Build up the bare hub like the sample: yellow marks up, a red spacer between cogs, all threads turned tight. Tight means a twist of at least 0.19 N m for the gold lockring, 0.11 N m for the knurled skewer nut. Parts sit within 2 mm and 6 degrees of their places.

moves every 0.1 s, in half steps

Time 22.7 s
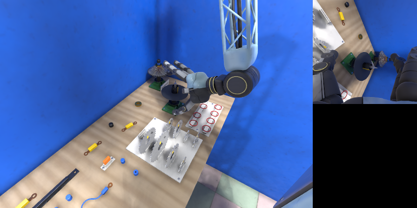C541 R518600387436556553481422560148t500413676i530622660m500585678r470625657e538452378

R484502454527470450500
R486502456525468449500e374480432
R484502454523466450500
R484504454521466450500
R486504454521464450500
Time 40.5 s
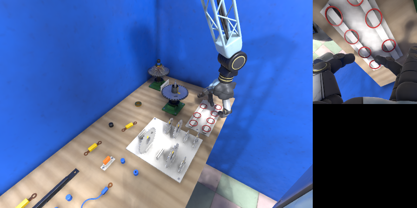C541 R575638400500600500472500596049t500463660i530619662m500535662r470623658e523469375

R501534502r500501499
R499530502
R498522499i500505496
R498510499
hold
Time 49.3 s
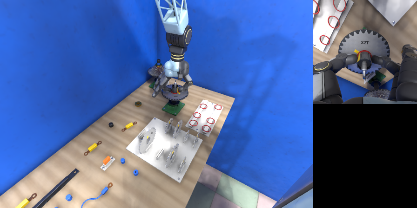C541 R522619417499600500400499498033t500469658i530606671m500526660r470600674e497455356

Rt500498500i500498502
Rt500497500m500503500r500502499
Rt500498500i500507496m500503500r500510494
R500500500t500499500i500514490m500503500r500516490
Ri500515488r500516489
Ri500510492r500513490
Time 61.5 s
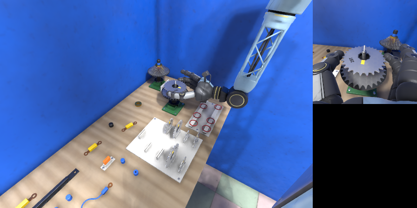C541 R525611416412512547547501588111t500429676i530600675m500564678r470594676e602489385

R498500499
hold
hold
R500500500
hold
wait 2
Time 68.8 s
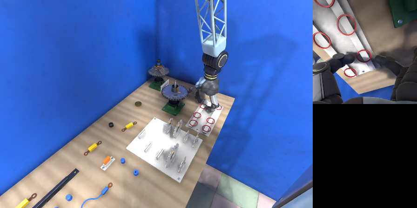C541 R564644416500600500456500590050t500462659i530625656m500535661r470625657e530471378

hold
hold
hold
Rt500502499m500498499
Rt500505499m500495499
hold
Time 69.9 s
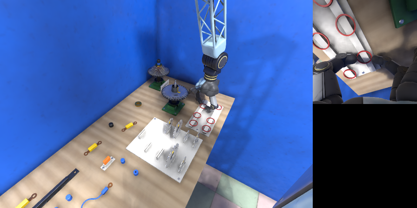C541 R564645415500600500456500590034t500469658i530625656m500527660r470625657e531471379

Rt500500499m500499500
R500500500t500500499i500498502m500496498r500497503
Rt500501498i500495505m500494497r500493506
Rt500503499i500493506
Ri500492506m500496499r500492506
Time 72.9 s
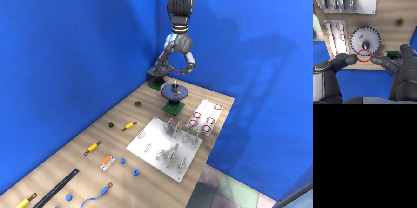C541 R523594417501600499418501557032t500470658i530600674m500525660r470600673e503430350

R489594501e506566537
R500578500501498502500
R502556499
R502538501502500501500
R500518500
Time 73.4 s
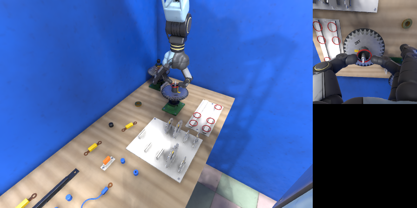C541 R522610417500600499417501556032t500470658i530600674m500525660r470600673e503444357

R500506500
hold
hold
R502500501501500502500
R504502501507500506500
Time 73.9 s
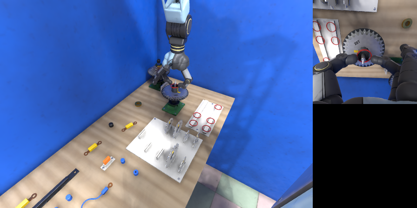C541 R522610417499600501417499556032t500470658i530600674m500525660r470600673e504444358

R508502500510500509500
hold
R502500501
hold
R498502499
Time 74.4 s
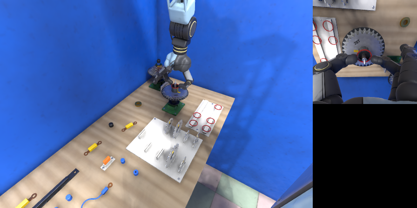C541 R523611417496600504417494556032t500470658i530600674m500525660r470600673e510441361

hold
R502502501
hold
hold
hold
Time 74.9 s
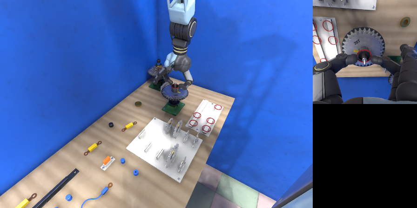C541 R523611418496600504417494556032t500470658i530600674m500525660r470600673e510441361

R501502498
R500506500
R500510500
R500512500
R500512500
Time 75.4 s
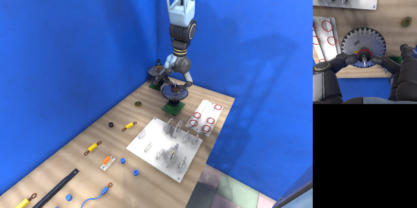C541 R523613418496600504417494556032t500470658i530600674m500525660r470600673e510442361

R500512500
R500512500
R500512500
R500512500e510506509
R501512498e512506510
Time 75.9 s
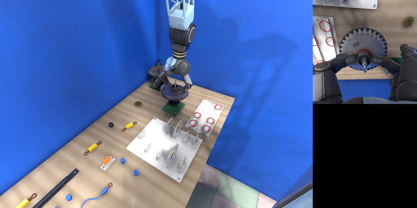C541 R523616418496600504417494556032t500470658i530600674m500525660r470600673e510445363

R502512501e508510509
Re501506502
hold
hold
R501500498t500502499m500497499
Rt500501500m500499500
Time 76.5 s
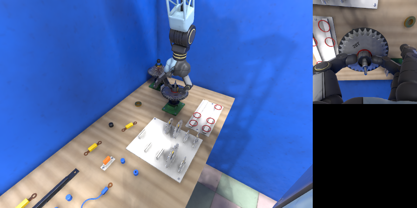C541 R523617418496600504417494556032t500470658i530600674m500525660r470600673e511446363

Rt500499500m500501500
hold
Rt500498500m500501500
Rt500498500m500501500
Rt500497500m500503500
hold
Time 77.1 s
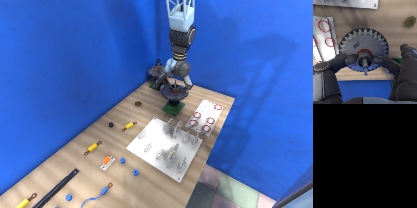C541 R523618417496600504417494556036t500468658i530600674m500527660r470600673e511446364

Ri500507496m500503500r500507496
Ri500515490r500514491
Rt500500501i500516490r500516490
Ri500515489r500513491
Rt500501500i500511492r500510493
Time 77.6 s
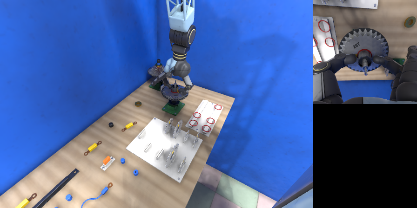C541 R523618417496600504417494556040t500467658i530618663m500530660r470616664e511446364

Rr500508494
Ri500503497
R500496500t500499500i500505496m500502500
R500480500t500495502m500505502r500501499
R501458498t500492507m500509507
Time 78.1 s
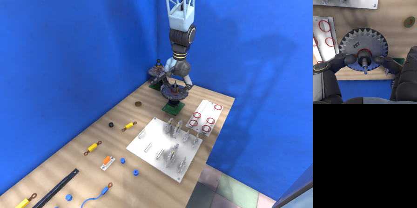C541 R523616417496600504417494556042t500466658i530621661m500532661r470624658e511445363

R500434487500496500500t500490511i500505496m500511512
R499422468499490502500t500490514m500507512
R497436432499474502500t500490512i500502498m500510511e533412480
R498462408501458502500t500489507m500511506e561418497
R498488408501452504500t500489503m500512503
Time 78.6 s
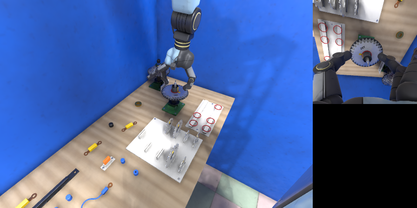C541 R522601405494600505409492540075t500450675i530625657m500549677r470625657e517426358

R497504418501452504500t500489500m500512501
R496512428501456504500t500489500m500512501
R498512437501462504500t500488499m500512500
R500510444501466504500t500489500m500510500
R499508446501466504500
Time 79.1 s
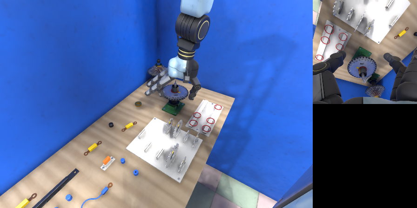C541 R522603387489599503401489503109t500433676i530625657m500566678r470625657e541421367

R497510439503462505500m500503500
R497512426503456505500e607528540
R498512416504450507500e594534534
R495514405506444508500e579540530
R494516400508440509500e567546528
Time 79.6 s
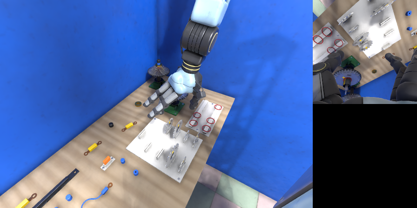C541 R521606367484599502409486462116t500429676i530625657m500569678r470625657e565427376

R495516396508438509500e562556529
R495516396510440509500e568570531
R496518399510446507500e574588530
R495522405508456507500e569598529
R495526419505472506500e543592523
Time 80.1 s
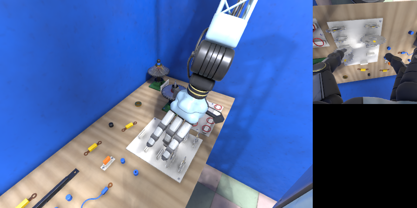C541 R519611341478598501439487421116t500429676i530625657m500569678r470625657e581446383

R491530439501486502500e518580518
R492532464e517570513
R494528484e527562508
R499516498
hold
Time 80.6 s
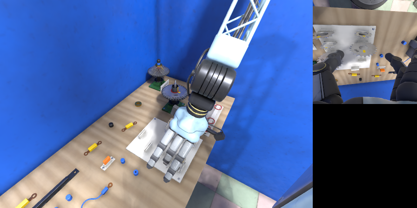C541 R518617333477597500445487418116t500429676i530625657m500569678r470625657e586462387

R498500499
hold
R500502500
R498514499
R494528500
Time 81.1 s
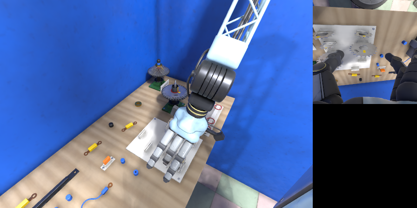C541 R517618333477597500445487418116t500429676i530625657m500569678r470625657e586464387

R492538500
R491542502
R491544502
R491542502502500501500
R494532500
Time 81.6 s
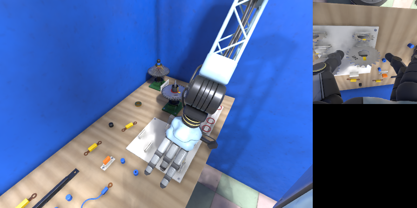C541 R515629333477597500445487418116t500429676i530625657m500569678r470625657e584475388

R496520499
R498510501
hold
R500500500
hold
hold
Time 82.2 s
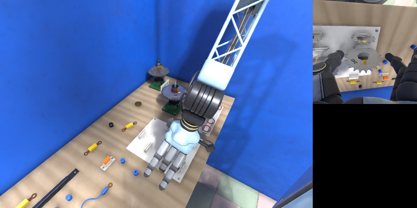C541 R515632333477597501445487418116t500429676i530625657m500569678r470625657e584478388

Rt500502500
Rt500506500m500497500
Rt500509500m500493500
Rt500511500m500490500
Rm500489500
Rt500506500m500495500
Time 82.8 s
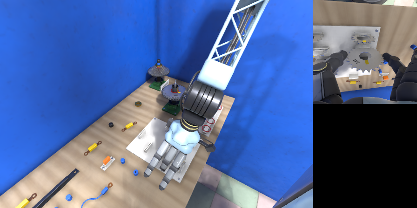C541 R515632333477597501445487418098t500439676i530625657m500561678r470625657e584478388

Rt500494500m500498500
Rt500498500i500496503m500493500r500497503
Rt500502500i500493506m500489500r500493506
Ri500493506m500489500r500493506
Rt500510500i500492506m500486500r500492506
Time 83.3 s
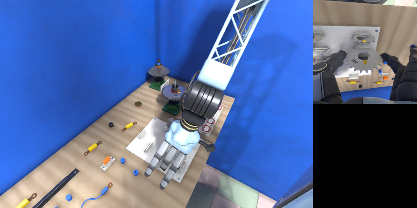C541 R515632333477597500445487418097t500436676i530618662m500556678r470618662e584478388

Rt500511500i500492506r500492506
Ri500492506r500492506
R502496501t500512500i500492505m500484499r500492505
R502482501t500515500i500492505m500477498r500492505
R500462500t500516500i500492505r500493504
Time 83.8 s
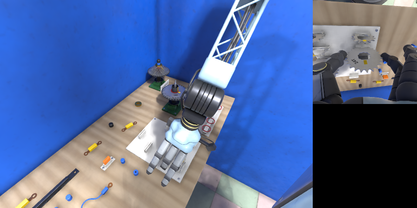C541 R515630333477597501445487418096t500437676i530606671m500556678r470606671e584477388

R499438502491508502500i500492505m500476498r500493504
R500422506483520501500t500516500i500493504r500494503
R502426515475536501500i500496502r500495503
R502438521467548499500r500496502
R502454528463554499500i500498501r500496502e518424482
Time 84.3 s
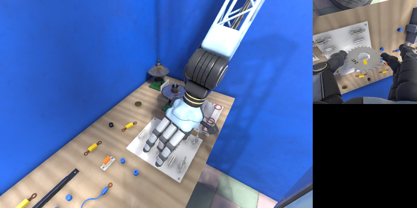C541 R515613336475596488425473440095t500437676i530599675m500556678r470599675e590457385

R503464532465556500500e509430484
R505474533466556501500
R507480533466556501500
R506484535466556501500
R506488537468558501500
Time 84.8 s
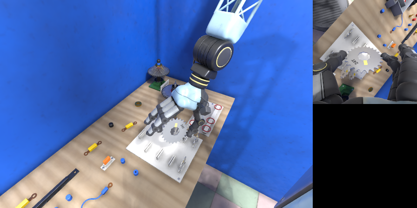C541 R516607344465590475408462495095t500437676i530597676m500556678r470597676e589442382

R505490539470558504500e445460490
R508492538472558504500e464478494
R509492540471556506500e492492498
R507494540471556508500e525508501
R509494540471558508500
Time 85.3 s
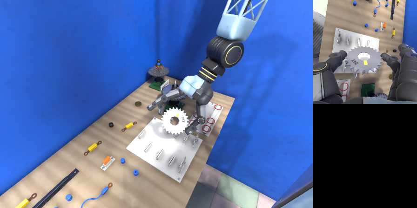C541 R517605355447581475422464551095t500437676i530597676m500556678r470597676e583437380

R509494540472558509500
R509494540474558511500
R508494542475558514500e590534499
R510492545475558514500e595536495
R507492546477558516500e590540493
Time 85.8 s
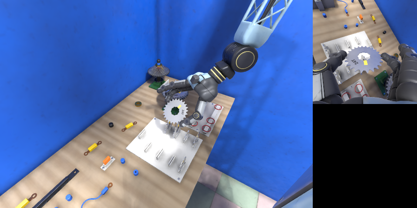C541 R519603366430570490463476590095t500437676i530597676m500556678r470597676e601443380

R507492548478560519500e588540491
R507492548480560519500e585544487
R510492551482560520500
R508492552483558522500
R506490558486558525500
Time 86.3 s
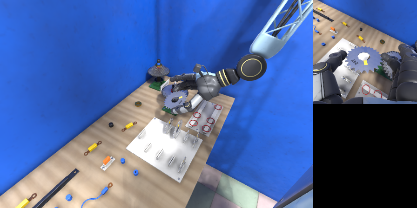C541 R521600380420558519517492598095t500437676i530597676m500556678r470597676e621454377

R507490562490558528500
R508490565495558530500
R509490567502554530500
R507488575509548532500
R507492581518540532500
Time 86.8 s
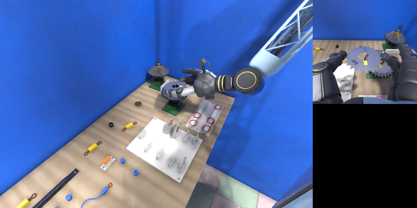C541 R523597399425536555560503580095t500437676i530597676m500556678r470597676e636472373

R509506588523526528500
R509524588525516520500
R506544566518506509500
R502556536
R499552512
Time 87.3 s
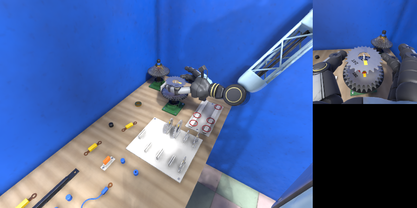C541 R525606416427519566567500574095t500437676i530597676m500556678r470597676e639494371

R498538501
R498520499500502500500
hold
hold
hold
hold
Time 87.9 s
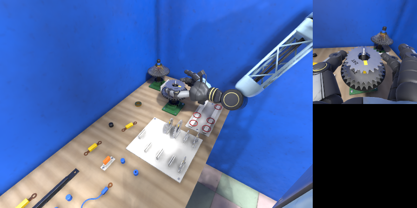C541 R525610416428519566568500574095t500437676i530597676m500556678r470597676e638499371

R499500498
R499504498501502498500
R499506498499502496500
R498506499499502498500
hold
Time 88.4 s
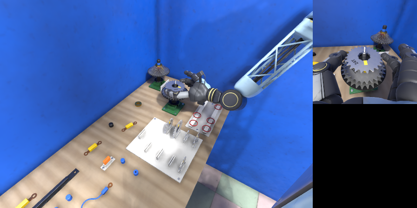C541 R525611416429521567569500573095t500437676i530597676m500556678r470597676e637499371

R500502500
R500500500
hold
R500500500
hold
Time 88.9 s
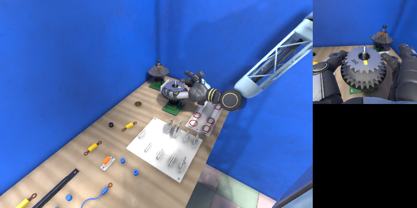C541 R525611416429521567569500573095t500437676i530597676m500556678r470597676e637500371

R501500498
hold
hold
R498502499
hold
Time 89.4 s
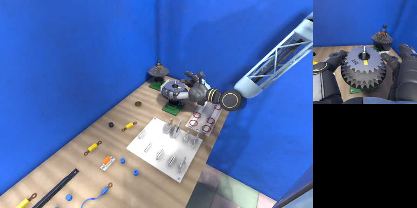C541 R525612416429521567569500573095t500438676i530597676m500556678r470597676e637500371

hold
hold
R500500500
hold
hold
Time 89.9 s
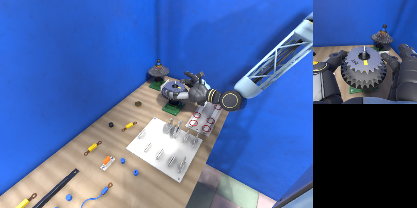C541 R525612416429521567569500573095t500438676i530597676m500556678r470597676e637500371

hold
R499500498
hold
R498504499
R498508499
R500510500
R500510500
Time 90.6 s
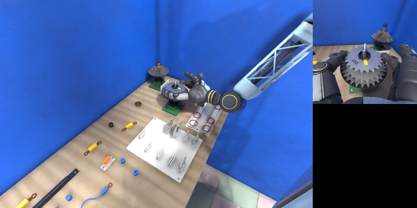C541 R525613416429521567569500573095t500438676i530597676m500556678r470597676e636501371

R500510500
R500510500
R500510500
R498510499
hold
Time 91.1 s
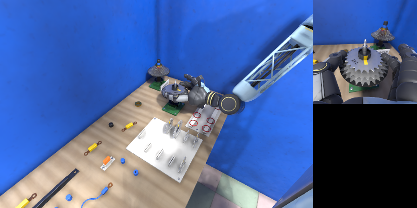C541 R525616416429521567569500573095t500438676i530597676m500557678r470597676e636504371

hold
hold
Rt500508500m500488499
Rt500499500m500499500
R500500500m500501500
Rt500499500
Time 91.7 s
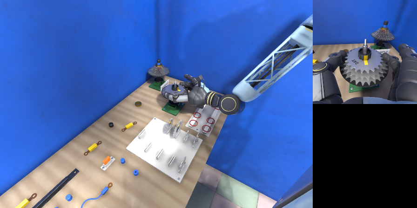C541 R525616416429521567569500573098t500437676i530597676m500559678r470597676e636504371

Rt500499500
Rt500499500m500500501
Rt500494501i500502499m500504500r500502499
Rt500488501i500514492m500509500r500515492
Rt500487500i500520487m500511499r500517490
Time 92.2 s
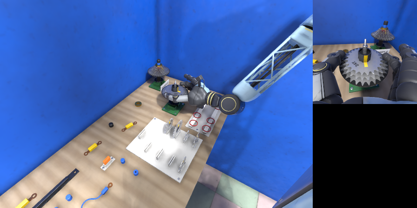C541 R525616416429521567569500573108t500431677i530601674m500562678r470600674e636504371

Ri500520487r500515490
Rt500496499i500513490m500504500r500510492
Rt500499499i500509493r500512490
Rt500501499i500505495r500510492
Rt500502500
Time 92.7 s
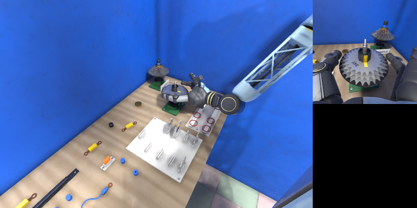C541 R525616416429521567569500573124t500423676i530624658m500571678r470621659e636504371

Rt500503500i500501499
R500490500t500504500m500497500r500501499
R501472498t500507500m500493500
R513452498501500496500t500510500m500490500
R534438498501498490500t500511500m500489500
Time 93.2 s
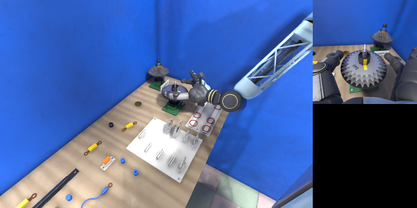C541 R526611415429521567569499573111t500430676i530623659m500564678r470624657e637499371

R555448497499494477500t500509500m500489500e533398493
R566480496497490460500t500507500m500489500e515386500
R568510497495486444500t500506500m500489500e475380515
R559522499495484438500t500507500m500488495e432370532
R552526499494482436500t500508500m500488489
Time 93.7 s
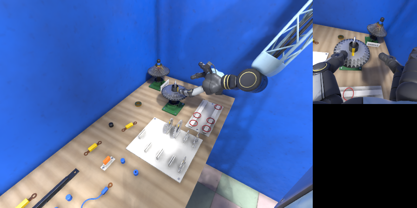C541 R542608415436548560557477579084t500440676i530623659m500547677r470625657e635470373

R551526498492480435500t500509500m500489485
R550524500488480434500t500509499m500496492e384394526
R545522503488482434500t500510495m500497493e388410519
R540520499487482438500t500511490e383426516
R532516499485484444500t500511486e373438515
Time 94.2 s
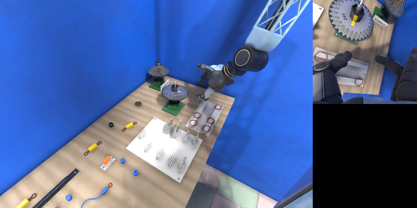C541 R555614414462580546525461588058t500455672i530623659m500536662r470625657e610447379

R527516500486486448500t500508494m500497499r500500501e361450513
R525516501487486452500t500498502m500500501e355462510
R525516501486484456500t500499499m500501500e355476505
R527516502485484458500t500502496m500500499r500499500e354484501
R535518502480478461500t500504498i500500499m500494498r500499501e365494498
